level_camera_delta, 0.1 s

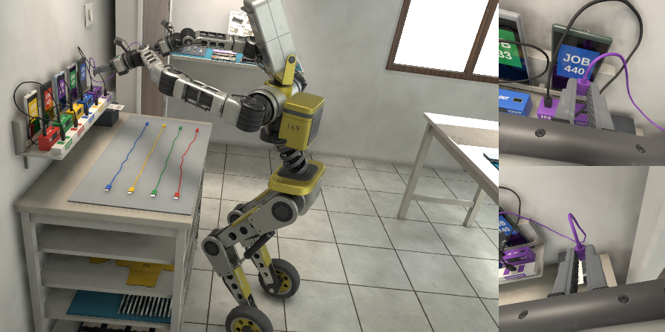R -404 476 1931, -91 42 -1, -1 0 100, 11. L -537 520 1725, -91 42 0, 0 0 100, 15. Base. Camera 792, 6 45 89, 99 -13 0

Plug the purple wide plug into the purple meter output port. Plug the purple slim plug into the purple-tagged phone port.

R500500500500500500494 L500500500500500500493 B500500500
